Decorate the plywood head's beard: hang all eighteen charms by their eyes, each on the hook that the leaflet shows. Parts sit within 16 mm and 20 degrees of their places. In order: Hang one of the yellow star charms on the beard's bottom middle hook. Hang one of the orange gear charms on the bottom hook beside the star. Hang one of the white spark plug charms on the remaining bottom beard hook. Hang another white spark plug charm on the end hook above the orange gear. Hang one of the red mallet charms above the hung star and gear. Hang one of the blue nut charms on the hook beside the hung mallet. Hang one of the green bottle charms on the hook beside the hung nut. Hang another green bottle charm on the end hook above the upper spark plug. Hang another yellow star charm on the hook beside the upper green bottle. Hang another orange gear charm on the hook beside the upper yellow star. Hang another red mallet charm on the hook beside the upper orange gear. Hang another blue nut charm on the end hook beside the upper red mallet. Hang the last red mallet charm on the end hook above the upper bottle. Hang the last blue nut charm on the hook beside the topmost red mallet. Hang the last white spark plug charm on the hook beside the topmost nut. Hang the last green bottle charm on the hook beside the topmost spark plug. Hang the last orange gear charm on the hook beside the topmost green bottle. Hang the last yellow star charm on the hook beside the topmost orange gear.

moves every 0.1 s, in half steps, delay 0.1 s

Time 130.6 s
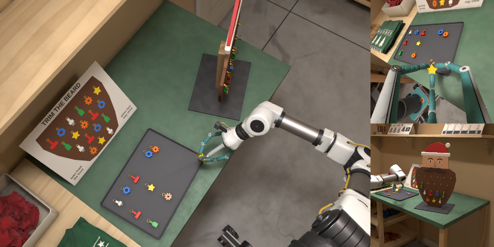C567 R511821354432571482547561564023t500482698i514509699m483510699e638772324

R599472583505502509500
R599474585505504512500
R596474588505504512500
R595474589505506514500
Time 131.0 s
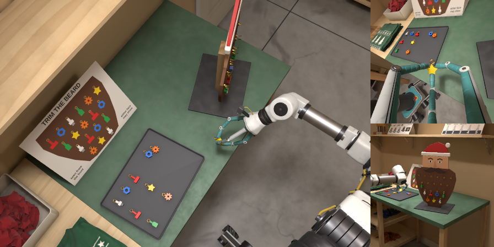C567 R526817368428568485544562565023t500482698i514509699m483510699e647766320

R588470593508506517500
R580470597512508522500
R569468602519510524500i487494495m515493495
R553468609523512525500
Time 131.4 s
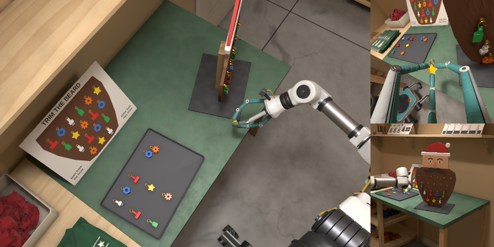C567 R540812385421560491540563567023t500482698i514509699m483510699e648768317

R533466613529512525500
R514466614533514524500
R502466609534516523500
R493470596533516519500t500504499i491497497m510495497
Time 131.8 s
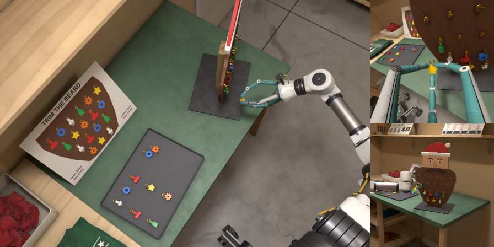C567 R545805409411546508535556575023t500483698i515509699m484510699e641774319

R489474577529514514500
R489480556522510510500m512493496
R491486535514508506500
R495490518
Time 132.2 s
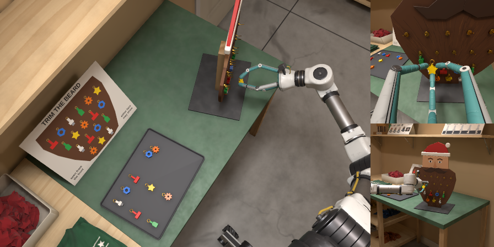C567 R544802421409538519536548580024t500482699i515509699m484510699e635778321

R497494506504504502500
hold
hold
R500496497
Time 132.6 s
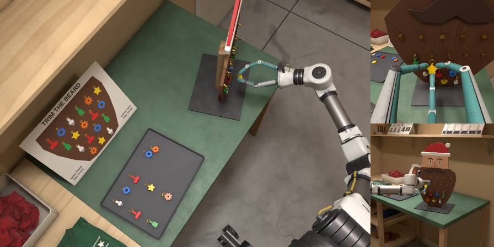C567 R543801423409536521538547580024t500482699i515509699m483510699e634779321

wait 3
R494496497
R490496498
R485496498
R480498499
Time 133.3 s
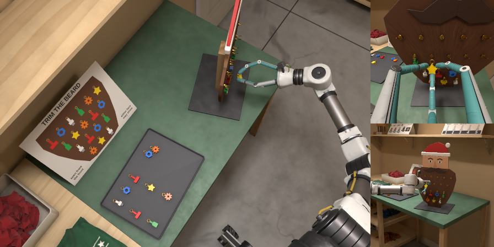C567 R542801423409536521538547580024t500482699i515509699m483510699e634779321

R479500500
R477502502
R477504502
R479504500
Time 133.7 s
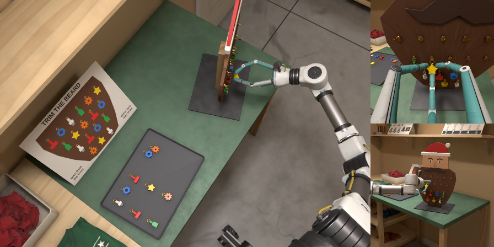C567 R539801424409536521538547580024t500482699i515509699m483510699e631780322

R482504501
R484502501
R487500501
R490500498t500503499i493498498m509495497
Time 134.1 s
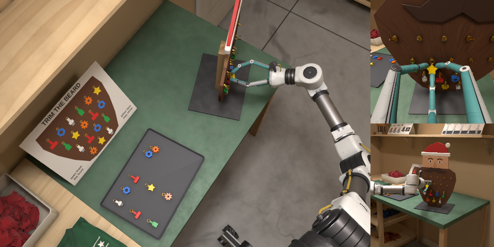C567 R535803424409536521538547580024t500482699i515509699m483510699e630780323

R494500497t500501500i498499499m503498499
Rt500499500i501500500m499500500
Rt500499500i501501500m499501500
Rt500498500i501501500m499501500
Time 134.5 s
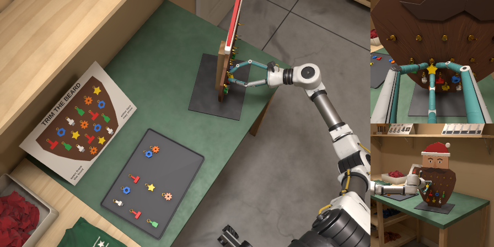C567 R535803425409536521538547580026t500480699i516509699m482510699e629780324

Rt500498500i502502500m498501500
Rt500497500i503502500m497502500
Ri504503500
Rt500498500
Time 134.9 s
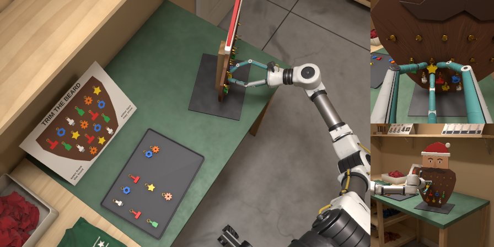C567 R535803425409536521538547580033t500477699i519511699m479512700e629780324

Rt500498500i502501500m499500500
R504496496
R510494493i501500500
R522488491t500499501
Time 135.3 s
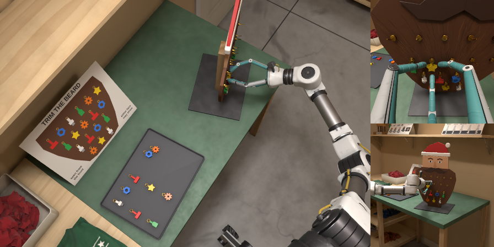C567 R535803425409536521538547580037t500475699i521513700m478513700e629780323

R530484489
R536484480499498499500
R538486471494496497500
R536494451485492492500
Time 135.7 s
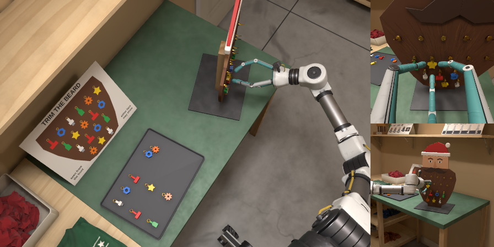C567 R541801422409537520537547580038t500474700i522513700m478513700e634779321

R530502429477488486500
R521510408467484481500e546460494
R511516387460482477500e543458496
R496520377456482472500
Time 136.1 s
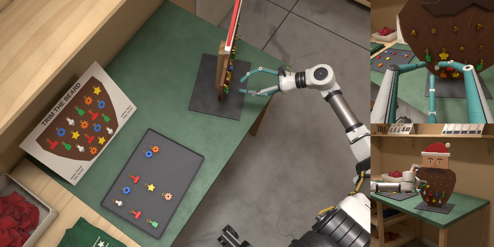C567 R546804404414550503537559572038t500474700i522513700m478512700e642772319

R481522372456484470500
R463522374459486467500
R446522376463490469500
R431520382470492470500
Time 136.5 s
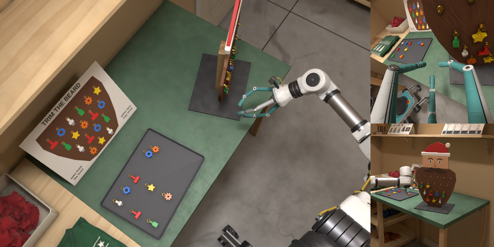C567 R540809382425564484544567560038t500474700i522513700m478512700e647764321

R419522387476496473500
R412520391478498476500
R410522392483498478500
R409524394485498478500
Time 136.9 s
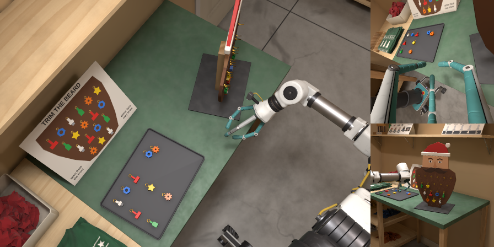C567 R525814363435572474553567553038t500474700i522513700m478512700e644761327

R409526394488496478500
R407530395490496477500
R407532398493494474500
R403534402496494471500e395560530
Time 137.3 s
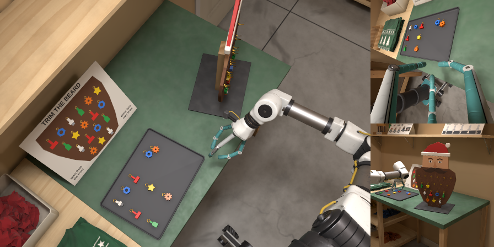C567 R512820347445578469560562550038t500474700i522513700m478512700e633767333

R397536407500496467500e374562531
R390538411505496463500e353560531
R385540415510498458500e330550530
R383542419516500453500
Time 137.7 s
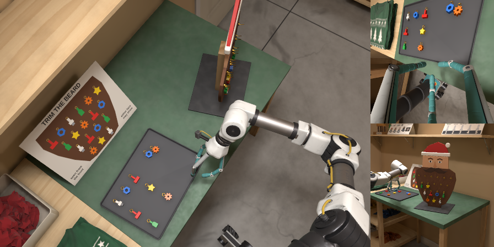C567 R495828332464588469570548553038t500474700i522513700m478513700e607778338

R382542421525504450500
R389540425532504452500
R403538432536504459500
R422530444537504469500
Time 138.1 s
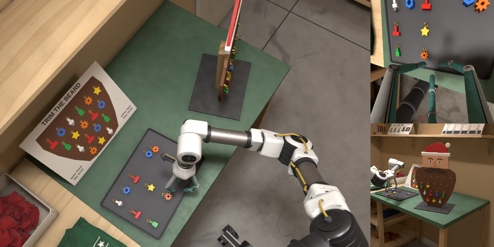C567 R478836320490598484581517556038t500474700i522513700m478513700e572781339

R445524458531504480500
R467514473522502488500
R482508484
R492504491506500497500e484490504
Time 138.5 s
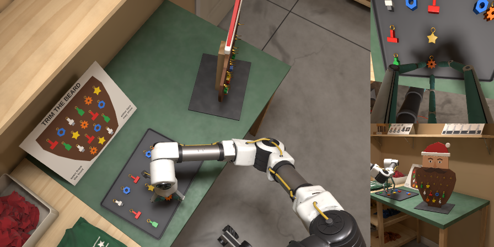C567 R471840315500600499582501557038t500474700i522513700m478512700e557780336

Re494486511
hold
hold
hold
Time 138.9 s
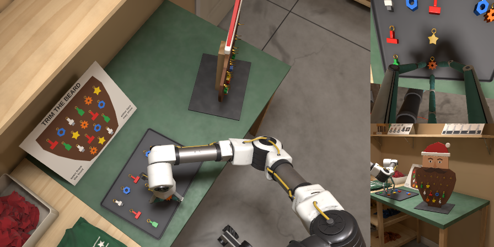C567 R470840315500600500583500556038t500474700i522513700m478512700e556779337

hold
R500502497
R500508497500502500500
R500520497
R500526497
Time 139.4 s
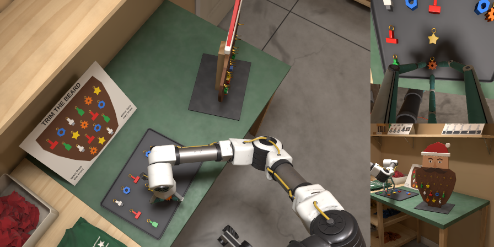C567 R470842315500600500583500556038t500474700i522513700m478512700e557779337

R497528497
R499524499t500504500i498499500m503499500
R500518497t500506500i496497500m505498500
R500512497t500506500i496497500m504497500
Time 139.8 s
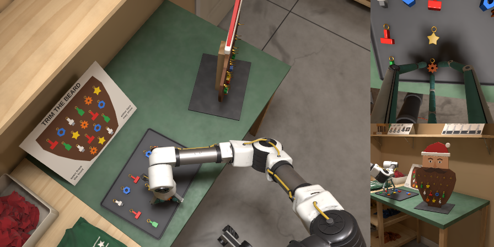C567 R470846315500600499583500556032t500478700i520511700m481512700e557780336

Rt500506500i496498500m504497500
R499502499t500506500i495498500m504497500
Rt500506500i496498500m504498500
Rt500502499i498499499m502499499
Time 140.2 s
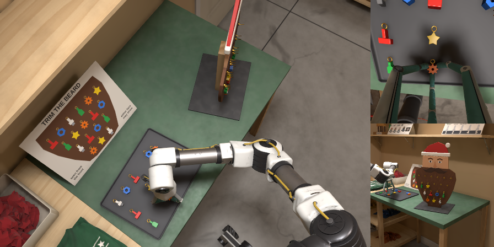C567 R470847315500600500583500556023t500484700i517510700m484509700e557781336

Rt500506497i493495497m507496497
Rt500509496i488492495m513493495
Rt500511496i485491495m514492495
hold
hold
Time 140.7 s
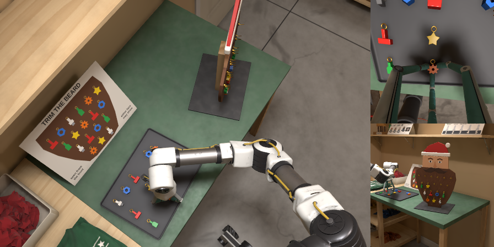C567 R470847315500600500583500556020t500486699i516510699m486508699e557781336

Ri486491495
hold
R500500497
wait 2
R500494497
R500488497
R500478497
R501468499
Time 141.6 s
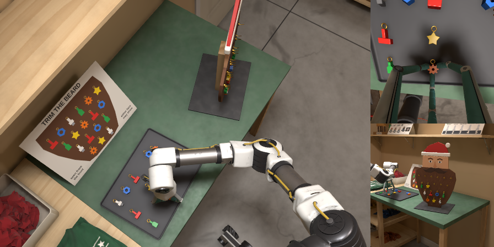C567 R470847315500600500583500556020t500486699i516510699m486508699e557780336

R507460505496502501500
R518456511488502505500
R533452521478504509500
R551450529469504517500t500509497i485491494m514493495
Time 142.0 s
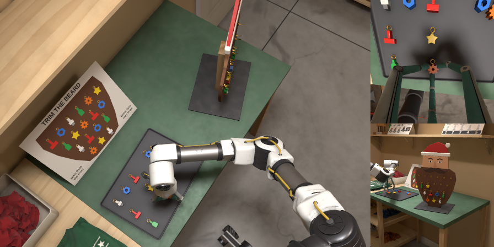C567 R473839317497600494584506555020t500486699i516510699m486508699e561778339

R570446542462504527500
R588442549460502539500
R602440556464502546500
R609440560471502551500e710480484
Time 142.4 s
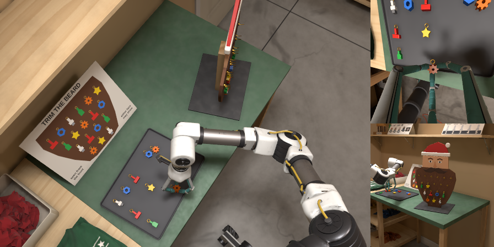C567 R485830324478593472580534549020t500485699i516509699m486508699e589777342

R610442565481502550500e701466471
R607446570488502546500e686454463
R603452577497504541500
R598458581503504536500
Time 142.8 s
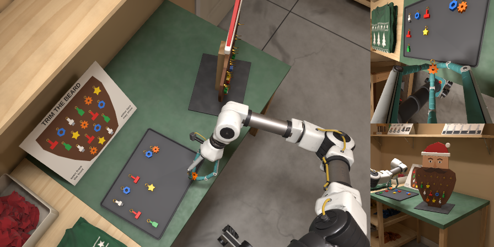C567 R502820336453580464568559543020t500485699i516509699m486508699e622770337

R592464586507504529500
R589468592512502525500
R586474598515502519500
R585480599516502518500
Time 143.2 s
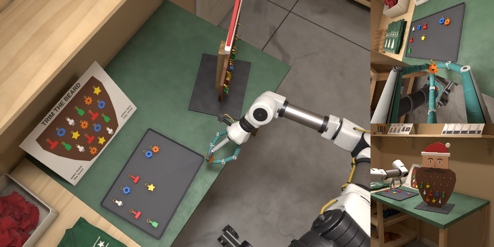C567 R516814350441574469559567545020t500485699i516509699m486508699e640758332

R583484600518502514500e551460475
R583486600518502514500e539476475
R584488602519502512500e529488476
R583490600519502512500
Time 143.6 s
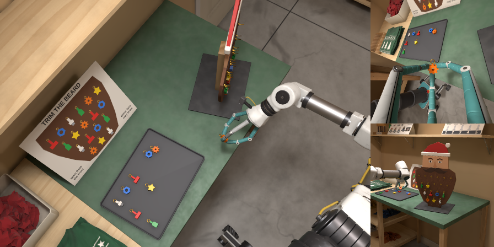C567 R530811368434571477554567551020t500485699i516509699m486508699e647753328

R580490603521504514500
R574490605523506517500
R564486609527508521500
R554482613531512523500
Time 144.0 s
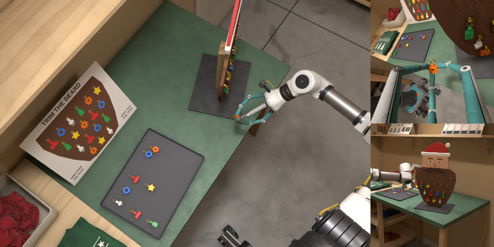C567 R543810388427567487549565558020t500485699i516509699m486508699e649755325

R538482616534514526500
R524480619538516527500
R510478621540516526500
R502478618540518523500
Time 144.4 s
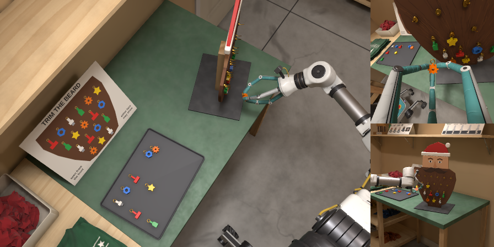C567 R548806410417555505543560567020t500485699i516509699m486508699e644765324

R494478606536516519500
R491482592532514517500
R490484569524512511500
R492488548517510506500
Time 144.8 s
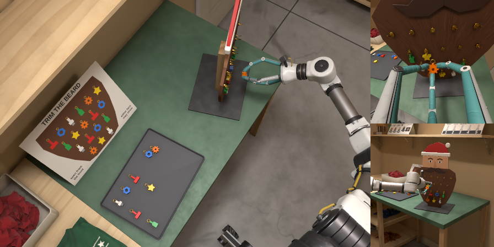C567 R547802430412542522543550575020t500485699i516509699m486508699e635772327

R494490527511506503500
R498494513t501509498i485492495m514494495
hold
R499496499
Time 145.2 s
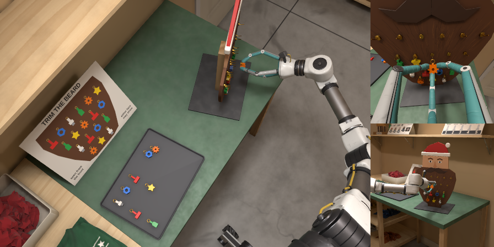C567 R547801436412538528544547577020t500485699i516509699m486509699e632773328

hold
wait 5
R500494494
hold
hold
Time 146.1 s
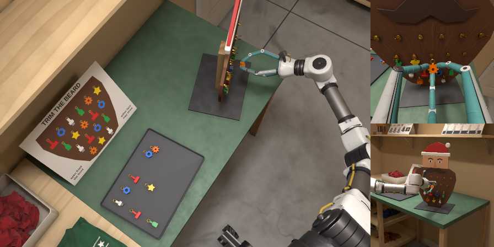C567 R546801436412538528544547577020t500486699i516510699m486509699e633773328

hold
R496496498
R492496497
R485496498
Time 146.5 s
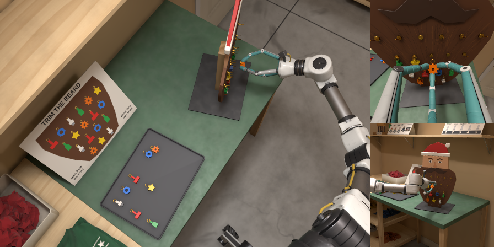C567 R546801436412538528544547577020t500486699i516510699m486509699e632773328

R480498499
R477500502
R477500502
R477502502
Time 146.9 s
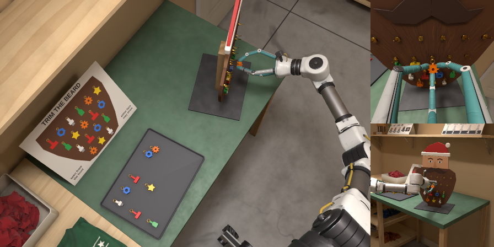C567 R542801437412538528544547577020t500486699i516510699m486509699e630774329

R479504500
R482504501
R484504501
R489500499
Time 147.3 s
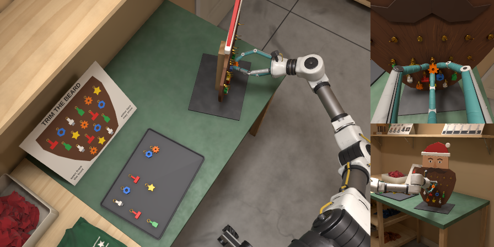C567 R539802437412538528544547577020t500486699i516510699m486509699e628775330

R490498498t501506498i488494496m510495496
R494498497t500502499i496498499m504498499
R499500496t500499500i501500500m499500500
Rt500499500i501501500m499501500
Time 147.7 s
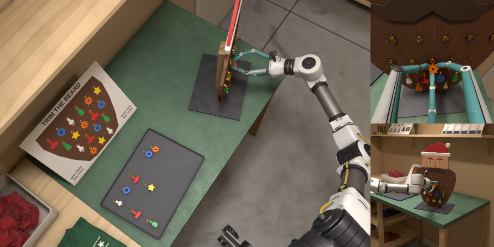C567 R538803437412538528544547577023t500484699i518510699m485509699e627775330

Rt500498500i501501500m499501500
Rt500498500i502501500m498501500
R499496496t500493500i504502500m495503500
Rt500492500i505502500m495503500
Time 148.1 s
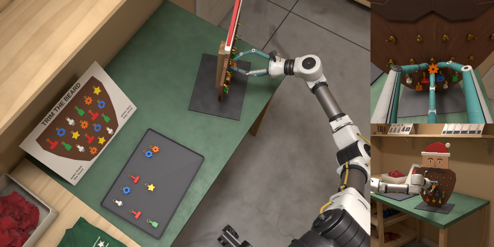C567 R538803437412538528544547577032t500479699i521512700m481512699e627775330

Ri502501500
hold
Rm499500500
hold
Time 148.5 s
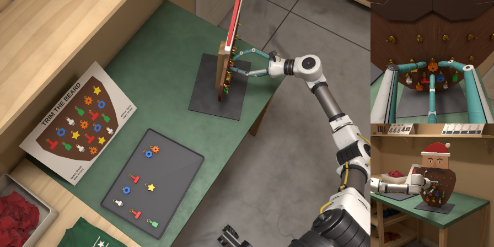C567 R538803437412538528544547577038t500475699i522513700m479513699e627775330

hold
R506494495t500501500i499499500m501499500
R515490492i497498499m502499499
R526484487t500506499i492495498m508495498
R533482483t500501500i499499500m501499500
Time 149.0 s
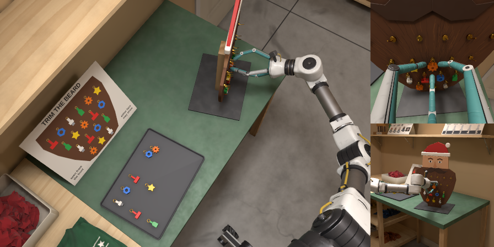C567 R539802437412538528544547576034t500476699i520511699m480512699e629774329

R538486473497498497500t500504499i495497499m505497499
R539492462493496495500t500499500i503502501m497502501
R535504444485492489500t500499501
R528514426480488483500
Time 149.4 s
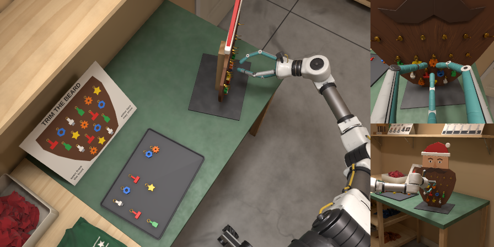C567 R547802431413542525544548576030t500478699i518510699m481511699e636772326

R516526404474484475500
R505534390472482469500
R494540381472482463500
R484542379473484462500
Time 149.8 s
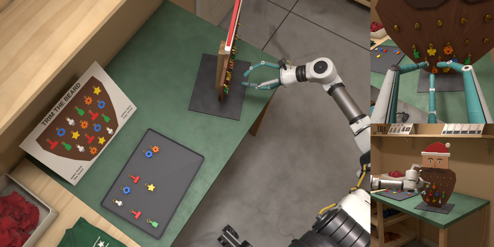C567 R549808413419559509546552572032t500477700i519511699m480511699e645762325

R476544379478486464500
R466544379482486468500
R455544382487488471500
R446542384491488476500
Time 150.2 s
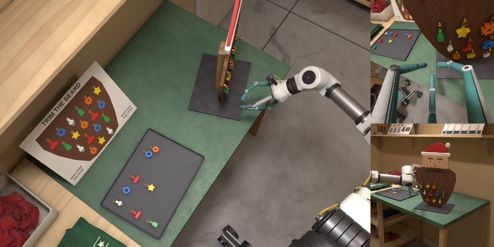C567 R545817395431573497550551570032t500477700i519511699m480511699e649753326

R436538388495490483500
R427534390498492489500
R419530396498492491500
R411526400
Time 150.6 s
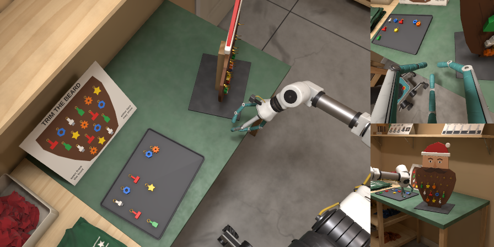C567 R533825373440580491552547571032t500477700i519511699m480511699e648753328

R405522405494494497500e459560508
R400518407e447570507
R392514414494496497500
R386512422493498495500
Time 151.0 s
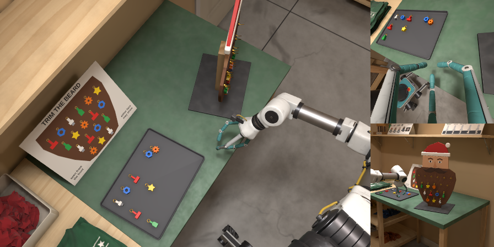C567 R516829357442581487551548571032t500477700i519511699m480511699e639764330

R380510433492500491500
R375508443492502488500
R369504454494504484500
R366502463495506480500
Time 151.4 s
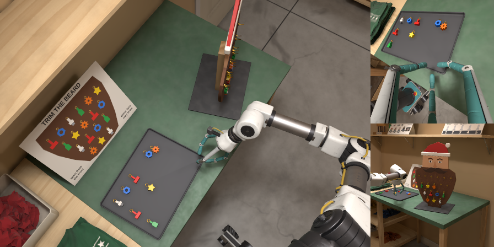C567 R496831347447583483554548569032t500477700i519511699m480511699e619776334

R363502471496510474500
R361502478496512471500e316526524
R359502482496514466500e302510518
R361502481498516462500
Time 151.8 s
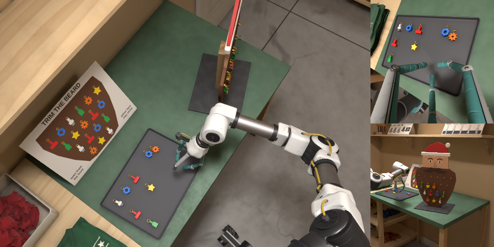C567 R473833343461590483566541563032t500477700i519511699m480511699e587782339

R367502478503518459500
R374506474506518459500
R385510469509518462500
R394514467513516467500
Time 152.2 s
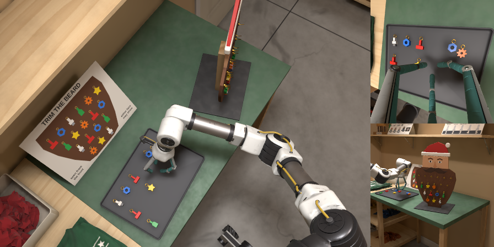C567 R454835340480597487578524557032t500477700i519511699m480511699e553776338

R411518465517514471500
R427518467517512477500
R449514474515510484500
R467510481512506489500
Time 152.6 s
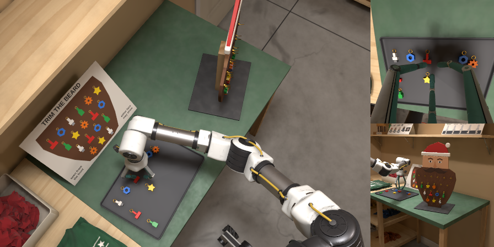C567 R439839335497600497586504551032t500477700i519511699m480511699e531768330

R481506488
R490502492504502499500
R496500496
hold
